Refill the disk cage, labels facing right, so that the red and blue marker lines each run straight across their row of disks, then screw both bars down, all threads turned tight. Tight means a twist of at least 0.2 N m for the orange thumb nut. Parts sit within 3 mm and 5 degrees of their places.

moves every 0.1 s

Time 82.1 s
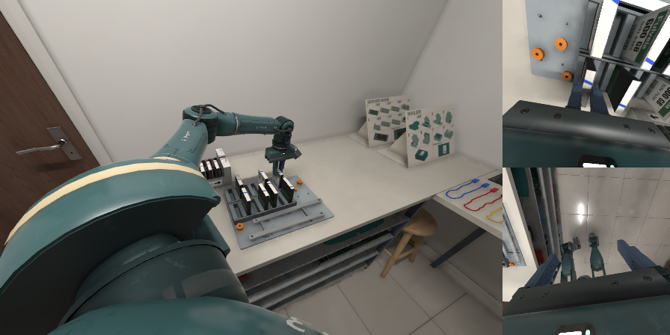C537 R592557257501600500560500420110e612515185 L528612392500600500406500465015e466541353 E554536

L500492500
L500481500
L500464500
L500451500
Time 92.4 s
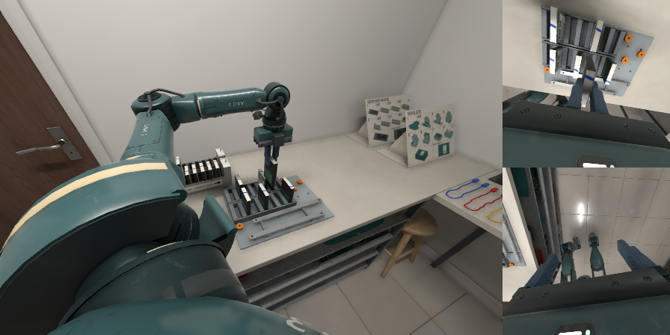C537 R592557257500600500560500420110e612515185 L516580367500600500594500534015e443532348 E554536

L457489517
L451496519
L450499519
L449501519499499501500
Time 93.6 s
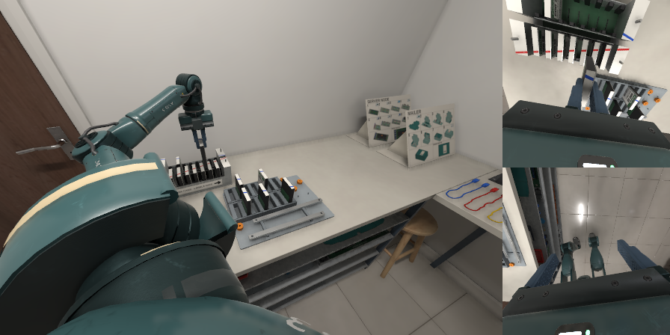C537 R592557257500600500560500420110e612515185 L449578393501600500593500536015e416548330 E554536

L450499520
L450499521
L450499521
L449499521
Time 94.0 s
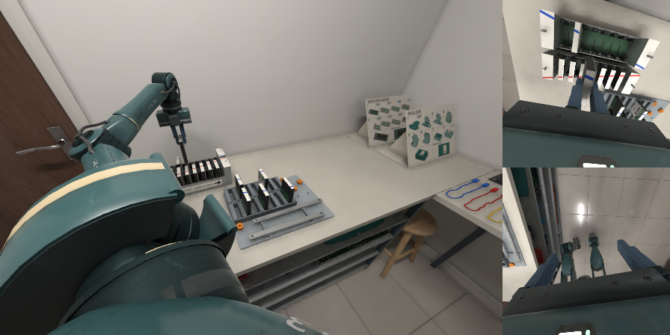C537 R592557257501600500560500420110e612515185 L429578400501600499593499536015e415547330 E554536

L450500521
L455504519
L463509516
L477513511
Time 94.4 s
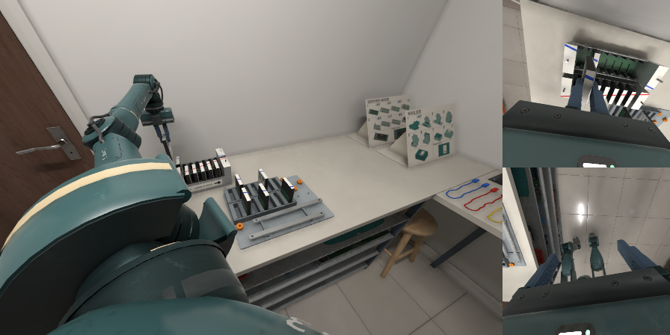C537 R592557257501600500560500420110e612515185 L408581408501600499593499536015e420542335 E554536

L490513506
L498508503
L500502501
hold
L501499500500499500500
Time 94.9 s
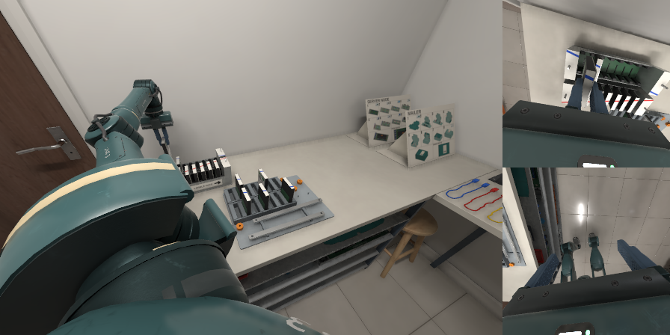C537 R592557257501600500560500420110e612515185 L407584409500600500593500536015e421542336 E554536

hold
hold
L500499500
hold
L500503499
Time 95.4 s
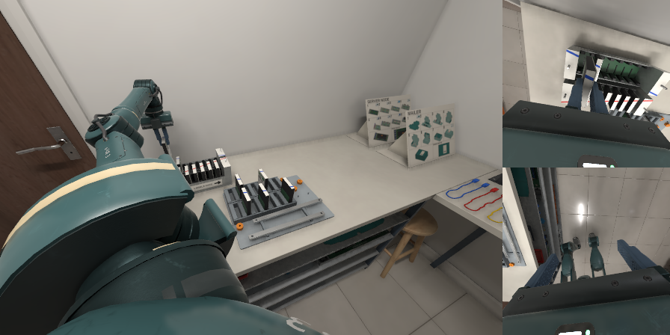C537 R592557257501600500560500420110e612515185 L407584409500600500593500536015e422542336 E554536

L500509499
L499519499500500501500
L500529499
L500534499
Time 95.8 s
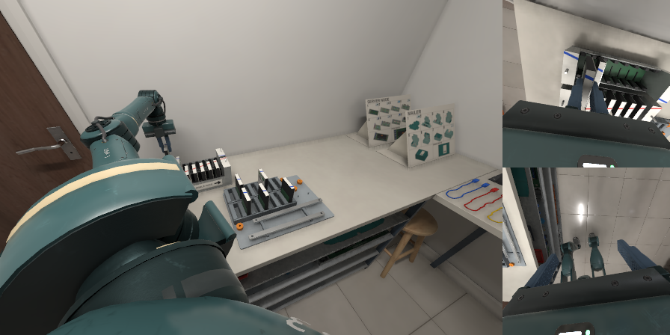C537 R592557257501600500560500420110e612515185 L407595408499600500593501536015e420543334 E554536

L499532499
L499528500e500506499
L500527500e502506499
L500524500
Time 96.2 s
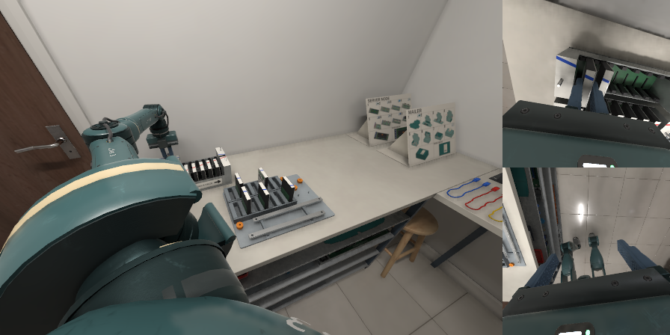C537 R592556257500600500560500420110e612514185 L407606408500600500593500536015e419545334 E554536

L500519500
L500512500
hold
hold
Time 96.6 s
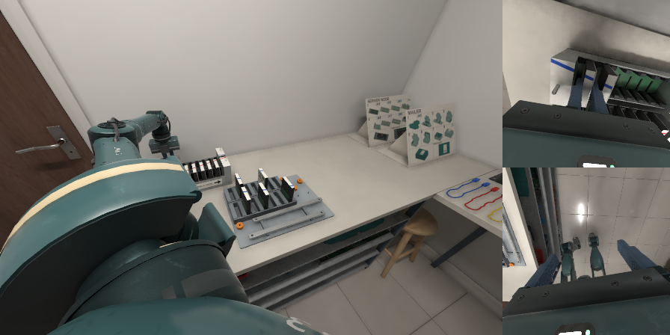C537 R592556257501600500560500420110e612514185 L406611408499600500593501536015e420545335 E554536

hold
L500502500501500500510
L500502500501500500509
hold
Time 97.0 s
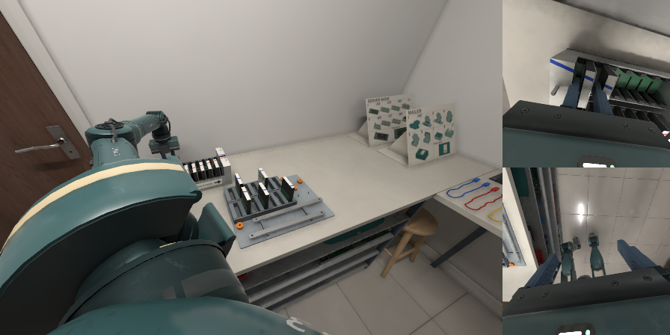C537 R592556257501600500560500420110e612514185 L407611408499600501593500536025e420545334 E554536

hold
L500495500
L499487500
L502477499
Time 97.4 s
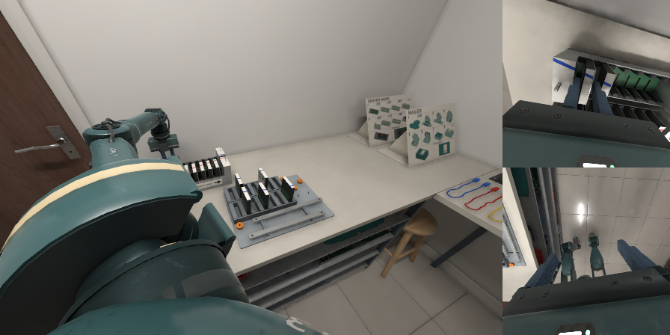C537 R592556257501600500560500420110e612514185 L406607408500600501593500536024e419545334 E554536

L506468497
L516469491499500500500
L530479482e482506480
L541488475e480510477
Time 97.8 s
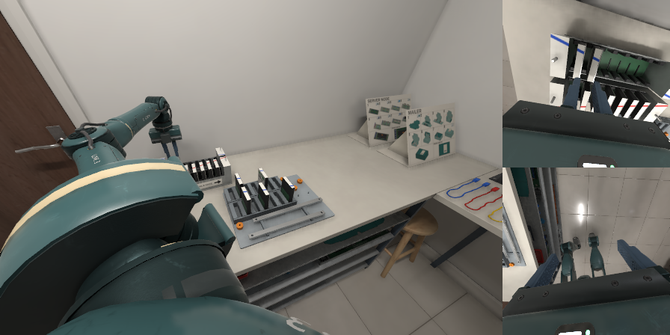C537 R592556257501600500560500420110e612514185 L414597404499600500593501536024e414545329 E554536

L547495472e484511480
L549500471
L550501471
L550501470499501499500
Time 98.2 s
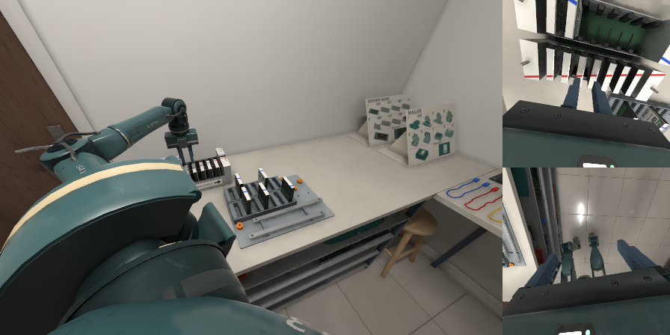C537 R592556257501600500560500420110e612514185 L437595391499600501593501536024e408548321 E554536

L550501471e498502497
L550501471e501503501
L551502470e503501504
L550502471e506499508
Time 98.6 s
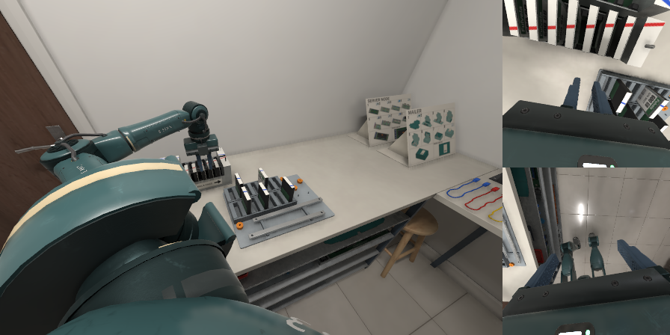C537 R592556257501600500560500420110e612514185 L458596378499600501593501536024e408549321 E554536

L549504471499501499500
L549506471
L549508471
L548509473
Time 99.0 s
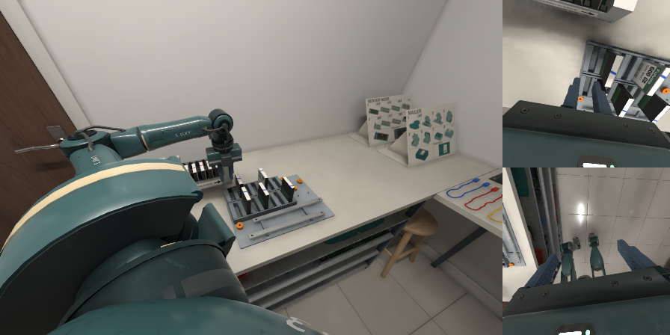C537 R592556257501600500560500420110e612514185 L477598367500600501594500535024e413546327 E554536

L546511473
L539509477
L527507483
L515504490
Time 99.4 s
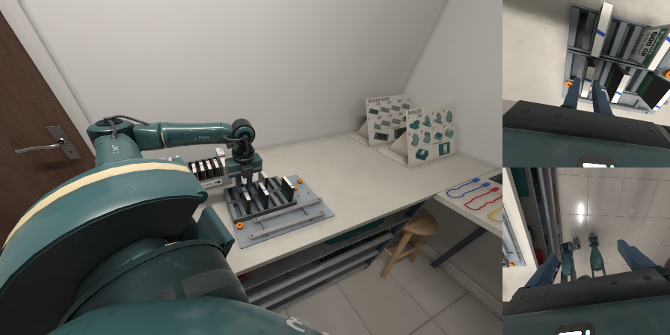C537 R592556257501600500560500420110e612514185 L494602357500600500594500535024e421543336 E554536

L505501497
L501500500
L500500501500501500500
hold
hold
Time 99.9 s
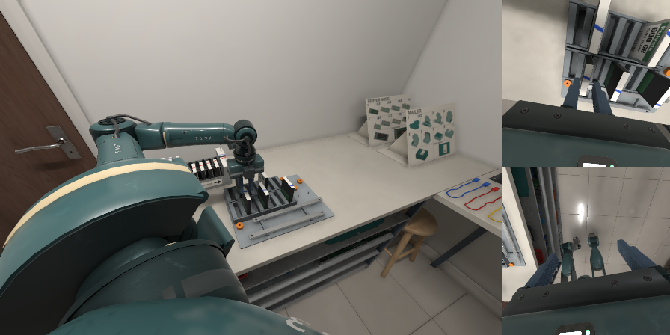C537 R592556257501600500560500420110e612514185 L495602357500600500594500534024e422543337 E554536

L500504500
L500509500500499500500
L500514500
L500516500
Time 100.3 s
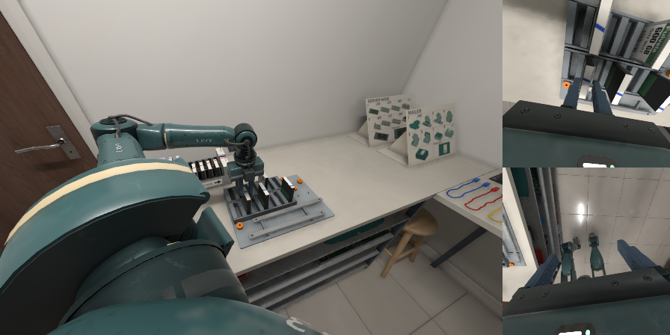C537 R592556257501600500560500420110e612514185 L495606357500600500594500535024e423542337 E554536

L500515500
L500511500
L500506500
hold
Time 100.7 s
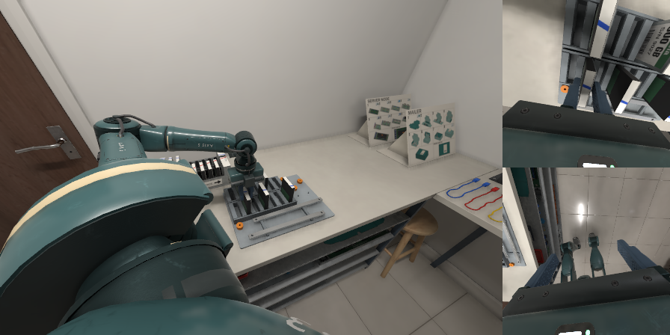C537 R592556257501600500560500420110e612514185 L495611357500600500594500535024e423542337 E554536

L500500500
L500500500500500500477
hold
hold
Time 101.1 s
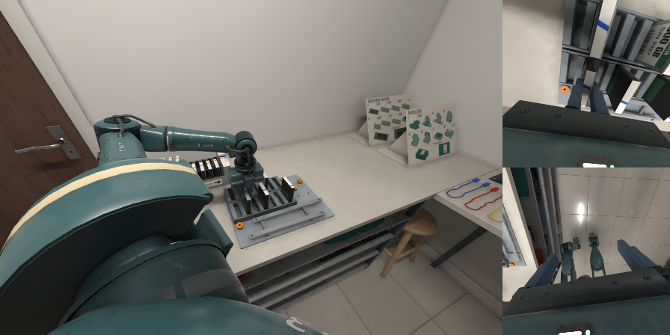C537 R592556257501600500560500420110e612514185 L495611357500600500594500535015e423542337 E554536

hold
L500499500
L500492500
L500482500
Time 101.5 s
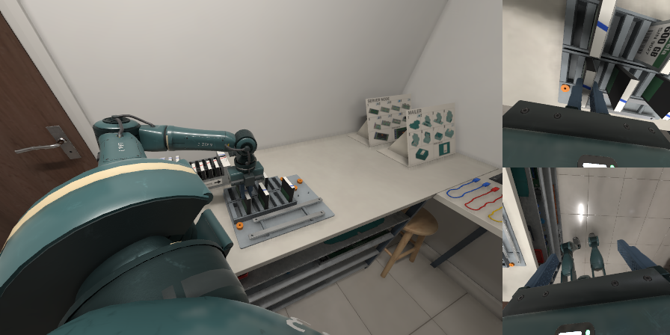C537 R592556257501600500560500420110e612514185 L495610357500600500594500535015e423542337 E554536

L500468500
L500456500
L500450500
L499450500
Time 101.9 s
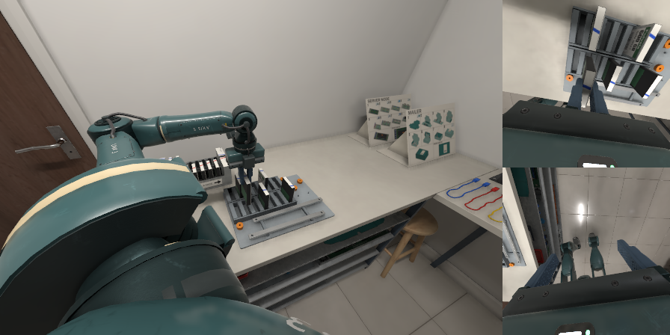C537 R592556257501600500560500420110e612514185 L495590357500600500594500535015e422542336 E554536

L496457504e502501501
L490468509e499503498
L478479518e492507492
L466488527
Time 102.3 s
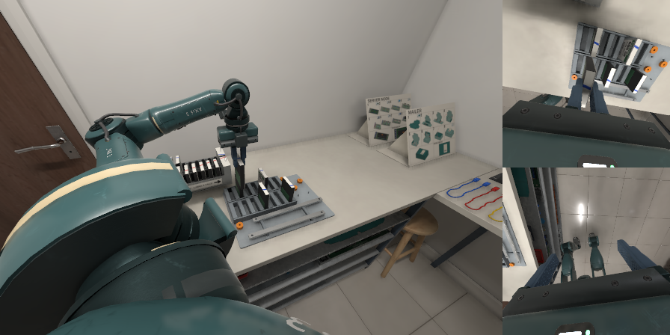C537 R592556257501600500560500420110e612514185 L488577362500600500594500535015e421543336 E554536

L459495532
L458499533
L458500533500499500500
L458500533e493507492
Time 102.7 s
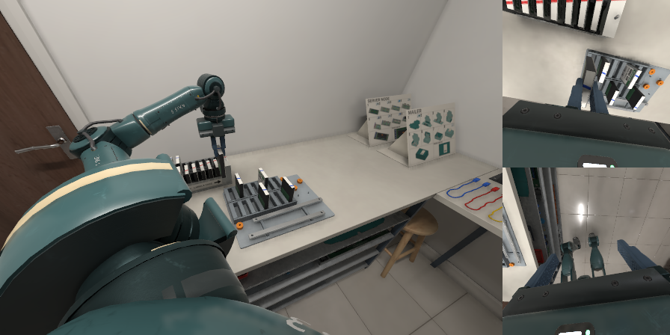C537 R592556257501600500560500420110e612514185 L472576375500600499594500535015e416546330 E554536

L458501533
L459501534
L458500534
L459499534
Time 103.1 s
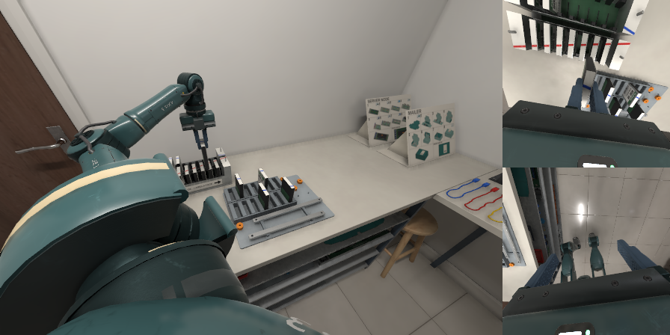C537 R592556257501600500560500420110e612514185 L451577391501600499593500536015e415547329 E554536

L458500534
L458500534501499501500e509496508
L458499534e514494513
L459500534
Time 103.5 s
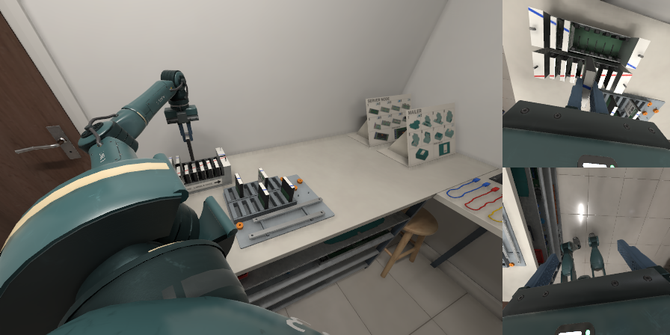C537 R592556257501600500560500420110e612514185 L435577403501600499593500537015e419544333 E554536

L463504531
L469510525
L481514516
L492514508501500501500
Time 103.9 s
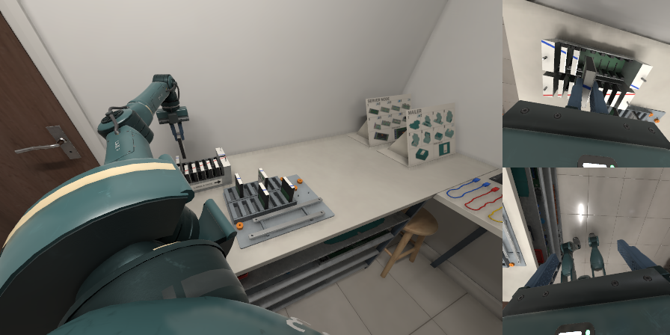C537 R592556257501600500560500420110e612514185 L422582414500600499593500537015e427540340 E554536

L498508503
hold
hold
hold
L500506501
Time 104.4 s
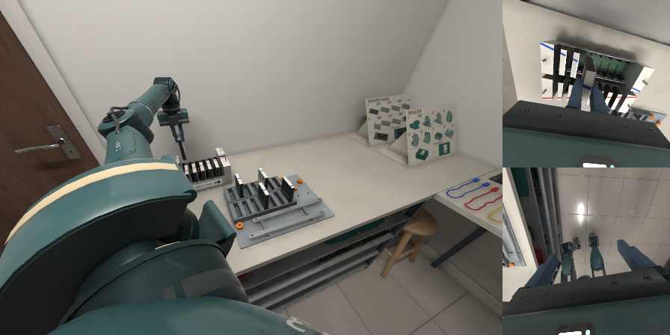C537 R592556257501600500560500420110e612514185 L421583414500600500593500537015e427540340 E554536

L500514501
L500525500501499500500
L500533500
L499534500
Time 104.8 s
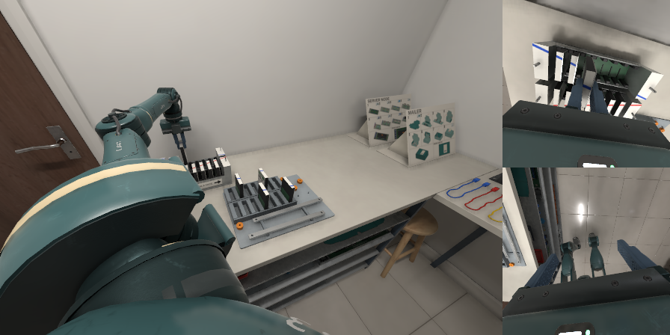C537 R592556257501600500560500420110e612514185 L421592414500600501593500537015e425541339 E554536

L500530500
L500528500
L499527501
L499521501
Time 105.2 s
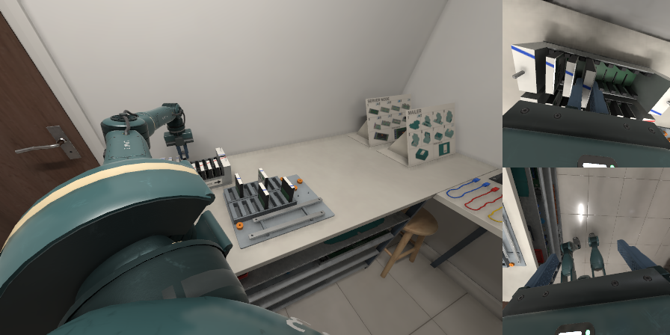C537 R592556257501600500560500420110e612514185 L421606414500600500593500537015e426542340 E554536

L500515501
L500507501
L499502501
hold
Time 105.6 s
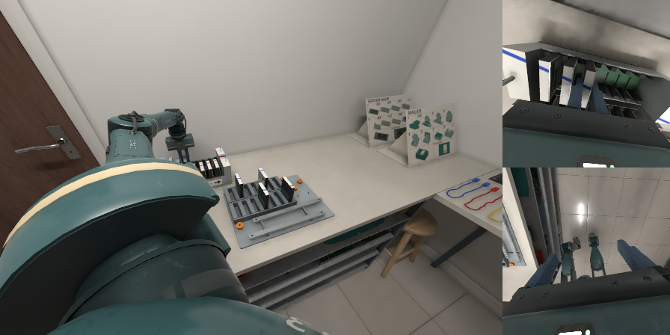C537 R592556257501600500560500420110e612514185 L421611414500600500593500537015e428542341 E554536

hold
L500501501500500501510
L500501501500500501509
hold
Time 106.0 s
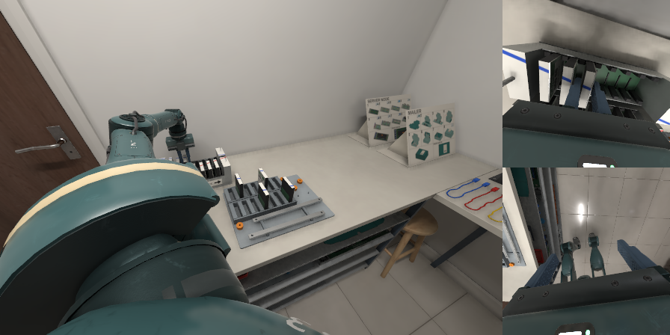C537 R592556257501600500560500420110e612514185 L421611415500600500593500537023e428542341 E554536

hold
L500495500
L500487500
L502478499
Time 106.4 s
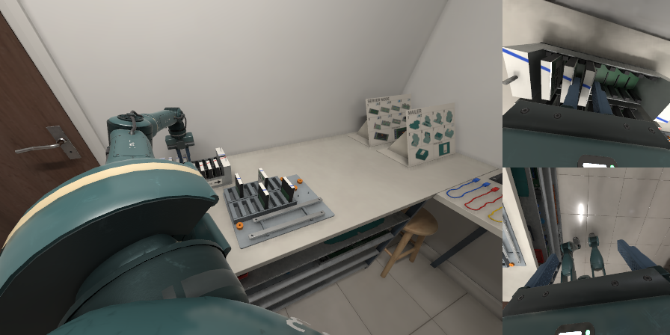C537 R592556257501600500560500420110e612514185 L421609415499600500593500537024e427542340 E554536

L505469497
L515470491
L529478483e481506485
L540488477500501500500e482509484
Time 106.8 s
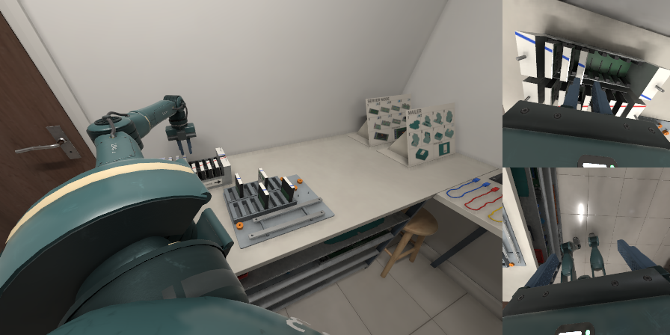C537 R592556257501600500560500420110e612514185 L428597411499600501593501537024e421542335 E554536

L546496474
L549500472
L549501472499500499500
L549501472
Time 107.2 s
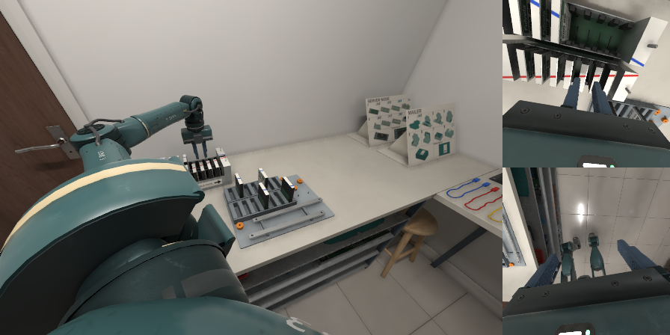C537 R592556257501600500560500420110e612514185 L449595399499600501593500536024e416544331 E554536

L548503472499501499500
L549505472
L549507472e508499507
L547510473e511501509
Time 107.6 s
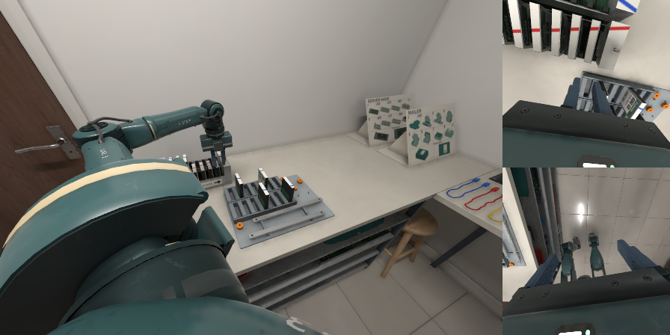C537 R592556257501600500560500420110e612514185 L467597389500600501593500536024e417544332 E554536

L546511474
L537510479499501500500
L526509485
L515506492
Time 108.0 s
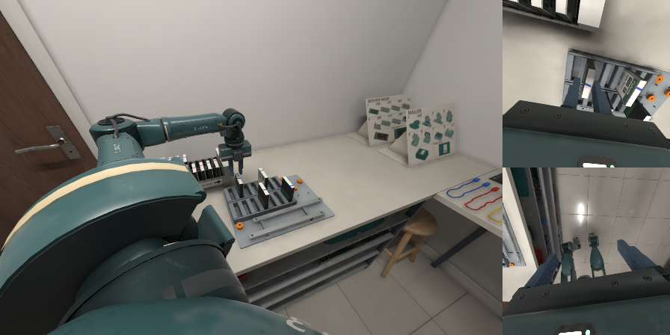C537 R592556257501600500560500420110e612514185 L486602378499600500594501535024e423542337 E554536

L506502497500500499500
hold
hold
hold
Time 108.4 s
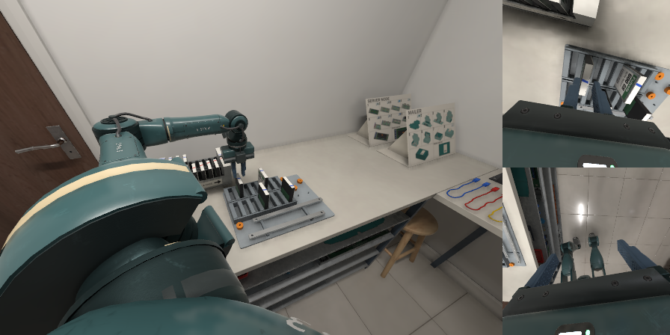C537 R592556257501600500560500420110e612514185 L487602377500600500594500535024e423542337 E554536

L499504500
L499509499
L499514499
L500517500
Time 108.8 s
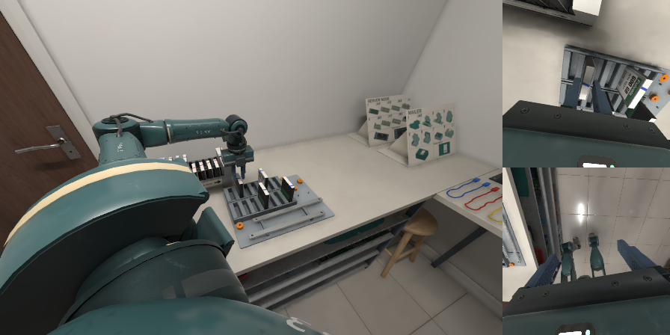C537 R592556257501600500560500420110e612514185 L487607377500600500594500535024e423542337 E554536

L500515501
L500511500
L500506500
hold
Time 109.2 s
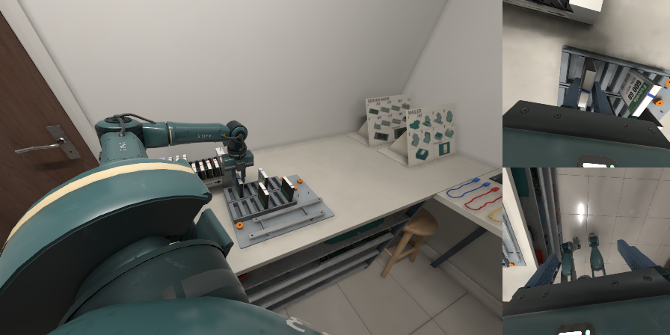C537 R592556257501600500560500420110e612514185 L487611377500600500594500535024e424542338 E554536

hold
L500500500500500500477
hold
hold
hold
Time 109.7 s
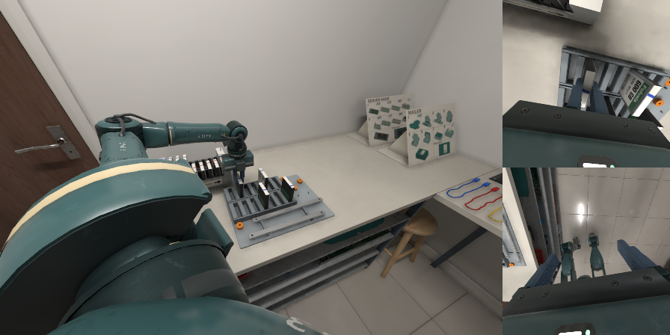C537 R592556257501600500560500420110e612514185 L487611377500600500594500535015e424542338 E554536

L500498500
L500492500
L500482500
L500467500
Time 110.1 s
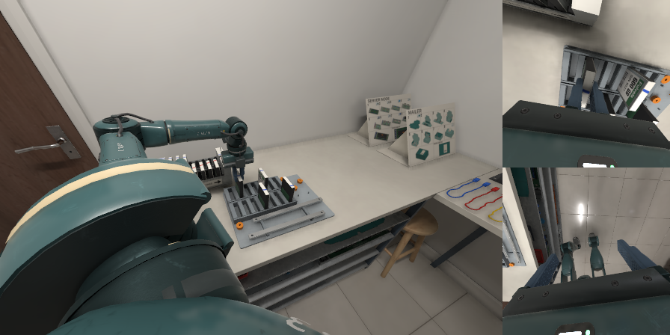C537 R592556257501600500560500420110e612514185 L487606377500600500594500535015e423542337 E554536

L499453501
L495447504
L489449507
L478456515
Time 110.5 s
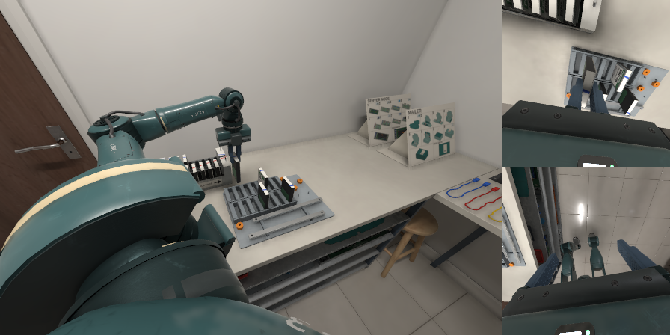C537 R592556257501600500560500420110e612514185 L485586379500600500594500535015e422542337 E554536

L469466522
L462481527500499500500
L457493530e495504495
L454499531e497504496
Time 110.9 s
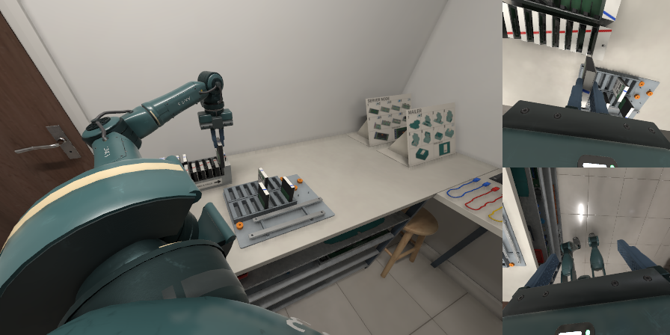C537 R592556257501600500560500420110e612514185 L469576390500600500593500536015e421542335 E554536

L454500532e500502500
L455500532
L455500532500499501500
L456500532
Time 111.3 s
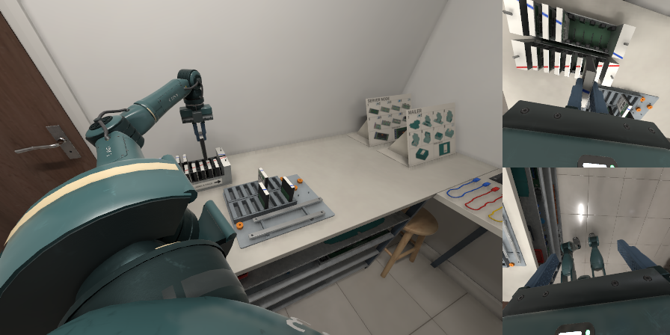C537 R592556257501600500560500420110e612514185 L446576405500600499593500537015e422542336 E554536

L456501532
L460505529
L465510525
L478514516
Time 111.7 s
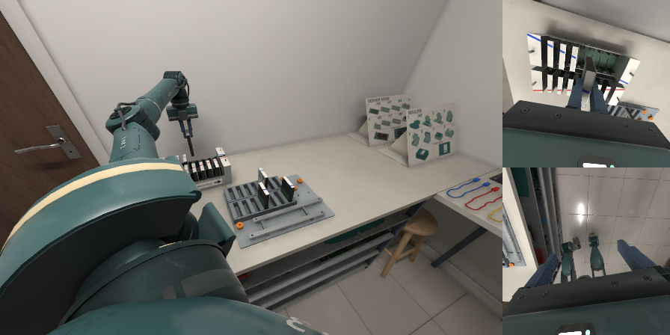C537 R592556257501600500560500420110e612514185 L430579416501600499593500537015e430538342 E554536

L491514507501499501500
L497509503
L499503501501500500500
hold
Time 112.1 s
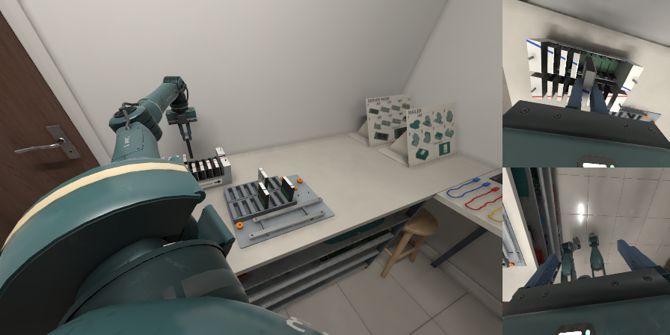C537 R592556257501600500560500420110e612514185 L429583417500600500593500537015e431538343 E554536

hold
L501505500
L501513500
L500525500
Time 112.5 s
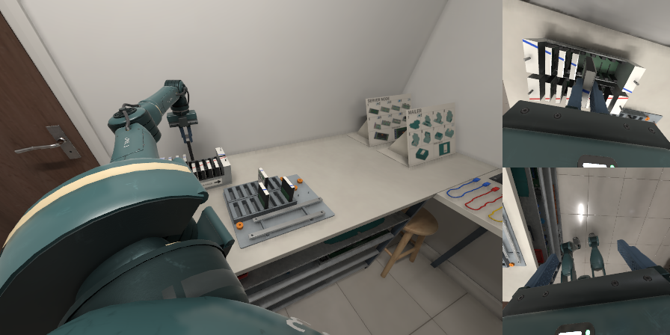C537 R592556257501600500560500420110e612514185 L429587417500600500593500537015e431539342 E554536

L500533499
L500533500
L500530500
L501527500
